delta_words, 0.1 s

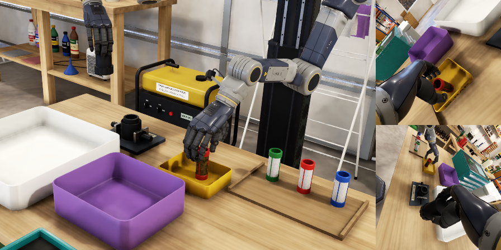R -244 378 1400, 0 100 0, 43 -1 -90, 41, tips 15 20 124, 22 76 126, 4 76 126, -12 68 122, -28 69 109. L 61 548 1070, -1 100 1, 79 0 61, 56, tips 15 -11 124, 21 -82 126, 4 -82 125, -13 -83 122, -28 -85 109. Base. Camera 1429, 2 41 91, 100 -5 0

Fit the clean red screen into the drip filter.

R right 0 close 15t504536488i498476494m501486496r500500500 L right 4 up 31 near 1 close 1t500500500i500500500m500500500r500500500l500500500 B500500500
